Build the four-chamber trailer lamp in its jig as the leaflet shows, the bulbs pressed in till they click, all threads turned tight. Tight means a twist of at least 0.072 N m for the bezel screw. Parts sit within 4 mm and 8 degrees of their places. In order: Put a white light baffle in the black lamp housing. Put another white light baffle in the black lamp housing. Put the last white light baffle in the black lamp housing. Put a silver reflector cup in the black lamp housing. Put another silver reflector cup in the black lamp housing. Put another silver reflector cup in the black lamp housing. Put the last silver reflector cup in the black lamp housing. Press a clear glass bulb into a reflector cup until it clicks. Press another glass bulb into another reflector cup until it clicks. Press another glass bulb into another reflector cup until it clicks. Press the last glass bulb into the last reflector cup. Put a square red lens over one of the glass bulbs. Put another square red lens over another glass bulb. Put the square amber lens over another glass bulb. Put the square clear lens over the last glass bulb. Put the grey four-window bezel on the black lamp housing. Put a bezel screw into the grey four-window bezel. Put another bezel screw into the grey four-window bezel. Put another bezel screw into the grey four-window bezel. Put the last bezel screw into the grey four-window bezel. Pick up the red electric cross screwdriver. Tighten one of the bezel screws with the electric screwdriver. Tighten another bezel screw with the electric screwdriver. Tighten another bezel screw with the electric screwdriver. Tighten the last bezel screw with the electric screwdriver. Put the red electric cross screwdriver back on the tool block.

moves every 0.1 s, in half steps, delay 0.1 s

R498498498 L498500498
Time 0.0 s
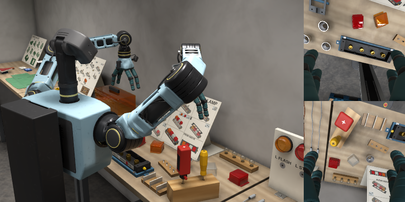C519 R534620559500600500422500563112t519434631i519566631m481566631r481434631e523571484 L467622654500600500578500437112t519566631i519434631m481434631r481566631e395580632

R498500498
Re502494502 Le502496502
Re504488502 Le500490504
Re506480502 L496500500e498484506
Re508474500 Le496478508
Re510468501 Le495472510
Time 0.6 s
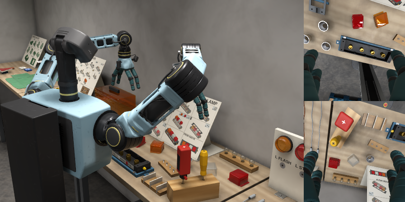C519 R534620559500600500422500563112t519434631i519566631m481566631r481434631e523569483 L467622654500600500578500437112t519566631i519434631m481434631r481566631e395579632

R498500500e512464501 Le495468512
Re514460503 Le495464512
Re514456503 Le497462512
Re512454503 L498500498e497460512
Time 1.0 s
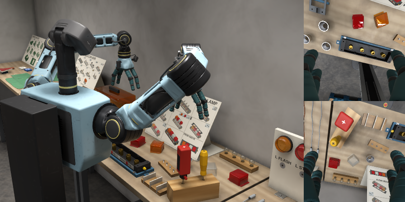C519 R534620560500600500422500563112t519434631i519566631m481566631r481434631e525564483 L467622654500600500578500437112t519566631i519434631m481434631r481566631e393574634

Re512454505 Le497462512
Re512456505 Le499462510
Re512458507 L498498498e499466510
R496498498e510462507 Le502468508
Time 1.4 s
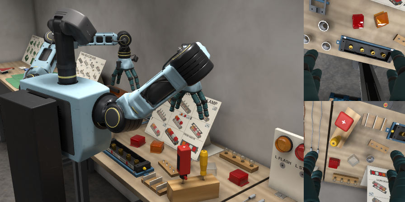C519 R534621560500600500422500563112t519434631i519566631m481566631r481434631e526557484 L467622654500600500578500437112t519566631i519434631m481434631r481566631e393568635

Re508466506 Le502474508
Re508474506 Le502480506
R498496498
hold
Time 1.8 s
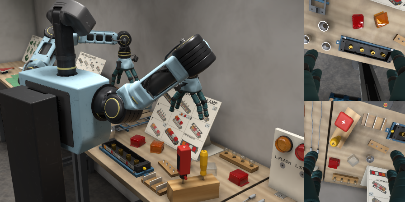C519 R534621559500600500422500563112t519434631i519566631m481566631r481434631e528552484 L467622654500600500578500437112t519566631i519434631m481434631r481566631e392564636

hold
hold
R498500500t500506500i500494500m500494500r500506500
Rt500512500i500488500m500488500r500512500
Rt500511500i500489500m500489500r500511500
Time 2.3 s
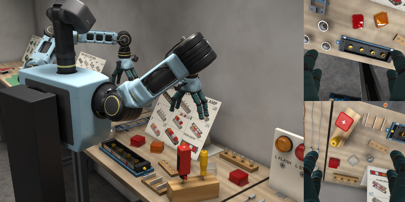C519 R534620559500600500422500563112t519436631i519564631m481564631r481436631e528551484 L467622654500600500578500437112t519566631i519434631m481434631r481566631e392563637

R496500498t500511499i500489499m500489499r500511499
Rt500511500i500489500m500489500r500511500
Rt500511500i500489500m500489500r500511500
Rt500512500i500488500m500488500r500512500
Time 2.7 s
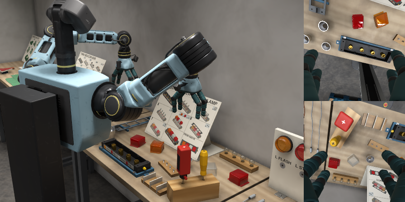C519 R534621560500600500422500563086t519449631i519552631m481552631r481448631e528551484 L467622654500600500578500437112t519566631i519434631m481434631r481566631e392563637

Rt500512500i500489500m500489500r500511500
Rt500512500i500489500m500489500r500511500
Rt500512500i500488500m500488500r500512500
Rt500512500i500488500m500488500r500512500
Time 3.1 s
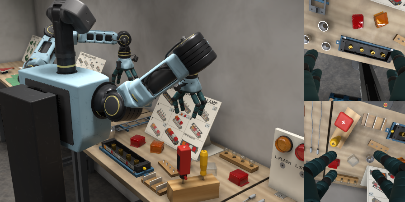C519 R534621559500600500422500563055t519466631i519537631m481537631r481463631e528551484 L467622654500600500578500437112t519566631i519434631m481434631r481566631e392563637

R496498498t500512500i500488500m500488500r500512500
Rt500511500i500487500m500487500r500513500
Rt500506500i500488500m500488500r500512500
Rt500504500i500494500m500494500r500506500
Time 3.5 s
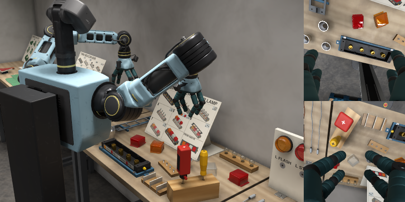C519 R534621559500600500422500563026t519481631i519523632m481523632r481477632e528551484 L467622654500600500578500437112t519566631i519434631m481434631r481566631e392563637

R498498498t500504499i500496499m500496499r500504499
Rt500501500
hold
R498498496i500499500m500499500r500501500
R505496490502496500500
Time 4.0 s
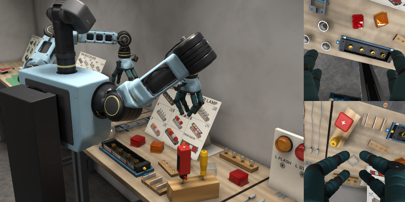C519 R534621559500600500422500563015t519485631i519516631m481516631r481484631e528551484 L467622654500600500578500437112t519566631i519434631m481434631r481566631e392563637

R513494477502492500500e501508478
R522492461504484502500e500520458
R529494444506474504500e499534438
R532500430510464507500e500554422
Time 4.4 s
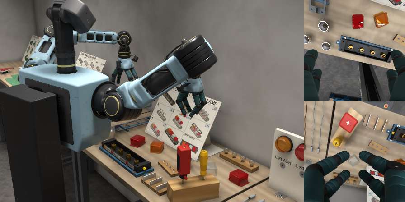C519 R536620556499600501419498559014t519485631i519515631m481515631r481485631e528552481 L467622654500600500578500437112t519566631i519434631m481434631r481566631e392563637

R526510425514450509500e503576414
R514522429517434511500e507600414
R495534444521416513500e514622429 L498498498
R472544468525398513500e523640451
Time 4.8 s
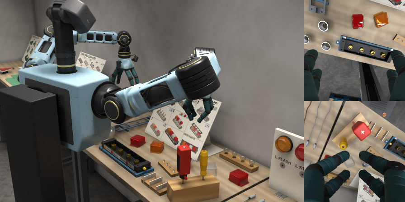C519 R541621545493599508407490536014t519485631i519515631m481515631r481485631e528563467 L467622654500600500578500437112t519566631i519434631m481434631r481566631e392563637

R448550497529378514500e533650482
R426550526532360508500e543656516
R409542549534346502500e553654559
R396530566534336494500e557634593
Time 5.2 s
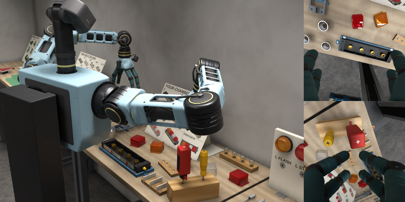C519 R535628544480597514403482482014t519485631i519515631m481515631r481485631e532585461 L467622654500600500578500437112t519566631i519434631m481434631r481566631e392563637

R390514576533330484500e558604619
R390502578529328476500e554568641
R396492570524334467500e546534649
R407486559518344465500e536508644
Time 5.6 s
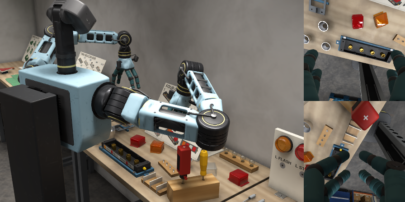C519 R517632556474596508463498407014t519485631i519515631m481515631r481485631e541603477 L467622654500600500578500437112t519566631i519434631m481434631r481566631e392563637

R419484546512360463500e525488634
R436484533506380464500e516476617
R451486521504404468500e507468593
R467490514501430474500e504474564
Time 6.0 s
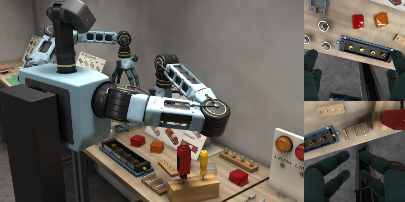C519 R505630563490600501537504407014t519485631i519515631m481515631r481485631e545603498 L467622654500600500578500437112t519566631i519434631m481434631r481566631e392562637

R480494507501456482500e500482544
Re499490524
hold
hold
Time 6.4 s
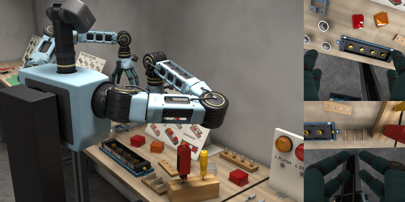C519 R502629564500600500559500419014t519485631i519515631m481515631r481485631e545600507 L467622654500600500578500437112t519566631i519434631m481434631r481566631e392563637

hold
R498510498500482500500e500490494 L477498489500504500500t500498500i500502500m500502500r500497500
R498522498500464500500e501478486 L455500477500506500500t500488500i500512500m500512500r500488500
R498536498500440500500e501480482 L424500462500512500500t500488500i500512500m500512500r500488500
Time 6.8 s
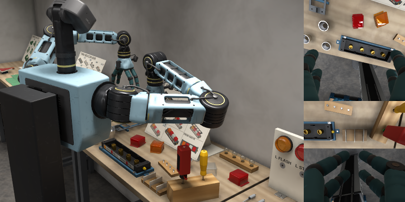C519 R503630564500600500562500422014t519485631i519515631m481515631r481485631e546599507 L466622654500600500577500436112t519564631i519435631m481435631r481564631e392563637

R496544498500424500500e501498484 L403498451500514500500t500489500i500511500m500511500r500489500
R496552498500412500500e501514486 L387498444500518500500t500489500i500511500m500511500r500489500
R496554498500406502500e499520490 L381498441500518500500t500489500i500511500m500511500r500489500
R498558500500404502500 L377500439500520500500t500489500i500511500m500511500r500489500
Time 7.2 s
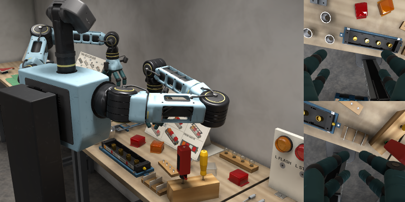C519 R502636564500600500587500452014t519485631i519515631m481515631r481485631e546598504 L452622646501600501572500431082t519548631i519450632m481450632r481550631e378562637

R500558500500402500500 L379500437498520502500t500489500i500511500m500511500r500489500
R500558498502402500500 L381500437498520502500t500489500i500511500m500511500r500489500
R500558498502402500500 L385500440498518502500t500489500i500511500m500511500r500489500
R498558498502402500500 L401500448498516502500t500488500i500511500m500511500r500488500
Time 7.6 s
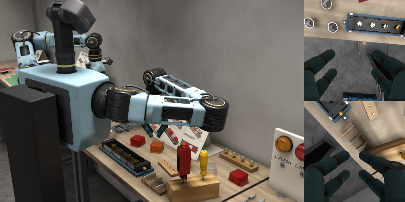C519 R502646564500600499600500501014t519485631i519515631m481515631r481485631e546602503 L434622637501600501565500424055t519534631i519463632m481463632r481537632e359568634

R498558498500402500500 L420500460500512502500t500488500i500512500m500512500r500488500
R498556498500402500500 L449500473t500487499i500513499m500513499r500487499
R500558498500402500500 L473500484t500494499i500513499m500513499r500487499
R500558498502402500500 L488500493498502502500t500494500i500506500m500506500r500494500
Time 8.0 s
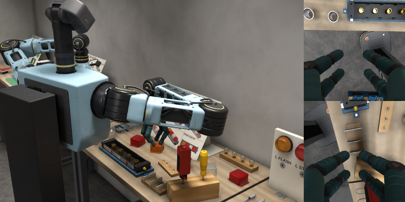C519 R502655564500600499586501551014t519485631i519515631m481515631r481485631e545605502 L422622631501600501560500420026t519519631i519477631m481477631r481523631e346578630

R500558496502402500500 Li500505500m500505500r500495500
R500558496502402500500 Lt500497499i500505498m500505498r500495498
R498556496502402500500 Lt500489495i500519493m500519493r500482493
R498558498500402500500e498510502 Lt500496499i500505499m500505499r500495499
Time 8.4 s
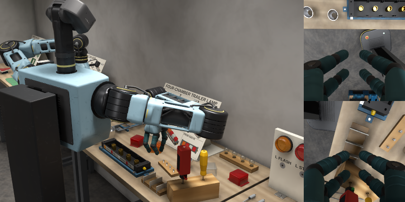C519 R502663564500600500555500584014t519485631i519515631m481515631r481485631e544608501 L421622631501600500559500419016t519515631i519483631m481483631r481516631e345579630

R498558498500402500500e498508504 Lt500493498i500510496m500510496r500490496
R500558498500404500500 Lt500506502i500492503m500492503r500508503
R498556498502404500500 Lt500506502m500493503
R500556498502404500500
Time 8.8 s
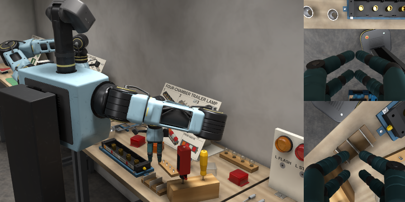C519 R502672564500600499506501600014t519485631i519515631m481515631r481485631e544610501 L421622631501600500559499419000t519509629i519493628m481492628r481508628e345578630

R498554498502408500500
R498546498500420500500e505484518
R492536500502434502500e511430549
R498524498500456500500e515394561
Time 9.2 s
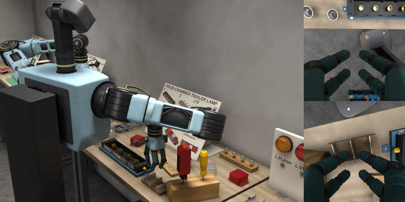C519 R502681564499600500454500589014t519485631i519515631m481515631r481485631e544611502 L421622631501600500559500419014t519515631i519485631m481486631r481515631e345579630

R502514496500476500500e509410549
hold
hold
hold
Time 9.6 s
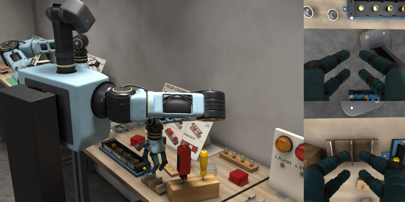C519 R502684564499600500441500581014t519485631i519515631m481515631r481485631e545598509 L421622631501600500559499419014t519515631i519485631m481486631r481515631e345579630

hold
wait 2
R500498498
R502500498 L498498496
hold
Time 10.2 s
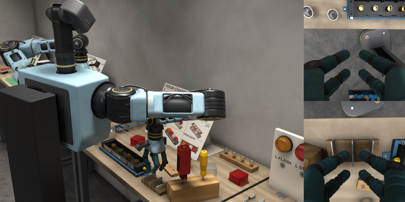C519 R502684564499600500441500581014t519485631i519515631m481515631r481485631e545597509 L421622631501600500559499419014t519515631i519485631m481486631r481515631e345579630

hold
hold
hold
R500498498500518500500
R500498498500536500500
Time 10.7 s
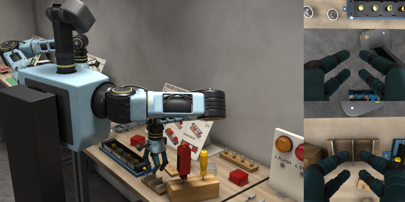C519 R502684564499600500441500581014t519485631i519515631m481515631r481485631e545597509 L421622631501600500559499419014t519515631i519485631m481486631r481515631e345579629

R500500498500560500500
R500500498500576498500
R500500498500588498500e500506498
R500500498500594500500
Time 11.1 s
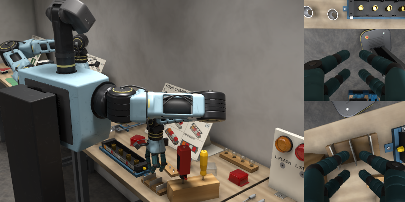C519 R503684564500600500468500595014t519485631i519515631m481515631r481485631e545598508 L421622631501600500559499419014t519515631i519485631m481486631r481515631e345579629

R498500498500596500500
R500498498500598500500
R500498498500598500500
R500498496500598500500
